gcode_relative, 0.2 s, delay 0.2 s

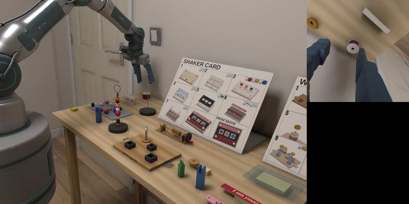R 646 374 916, 18 15 -97, -62 78 0, 60. Base. Camera 177 -872 1245, 38 87 -32, 92 -40 2

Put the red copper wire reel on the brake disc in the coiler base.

G91 G1 X1.7 Y8.0 Z-9.2 A-0.2 B0.0 C1.7 S59.7
